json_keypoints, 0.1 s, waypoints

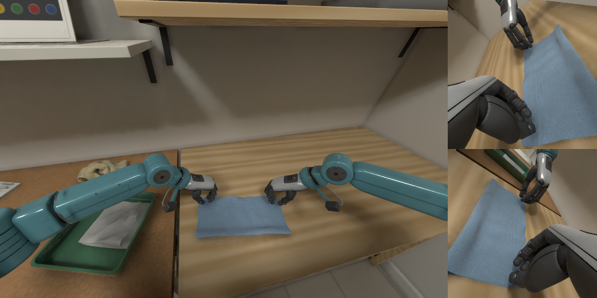R 458 -263 30, 1 2 -100, 56 83 2, 10, tips 15 35 125, 21 59 125, 4 59 125. L 514 -19 31, 1 -2 -100, -26 96 -2, 9, tips 15 -35 124, 21 -59 125, 4 -59 125. Base. Head -12 38. Camera 202 -18 501, 77 -16 -62, -21 -98 0
{"right": {"points": [455.9, -265.2, 150.1, 449.3, -275.2, 29.8, 465.8, -250.6, 30.5], "thumb": [15.2, 34.6, 124.5], "index": [21.1, 59.1, 125.2], "middle": [4.5, 59.5, 124.7]}, "left": {"points": [513.4, -16.4, 150.6, 510.5, -5.3, 30.2, 518.2, -33.3, 31.0], "thumb": [15.1, -35.0, 124.3], "index": [20.8, -58.9, 125.1], "middle": [4.2, -59.3, 124.9]}, "base": [0.0, 0.0, 0.000], "head": [-0.209, 0.664]}

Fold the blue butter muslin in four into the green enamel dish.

{"right": {"points": [451.4, -255.1, 161.4, 433.9, -281.2, 40.7, 471.7, -224.9, 42.2], "thumb": [15.2, 13.0, 124.5], "index": [21.1, 81.1, 125.2], "middle": [4.5, 79.3, 125.2]}, "left": {"points": [510.9, -28.8, 161.7, 504.4, 1.4, 40.9, 518.9, -64.7, 42.6], "thumb": [15.1, -12.4, 124.3], "index": [20.8, -80.8, 125.1], "middle": [4.2, -78.5, 124.9]}, "base": [-0.1, -0.1, -0.001], "head": [-0.212, 0.664]}
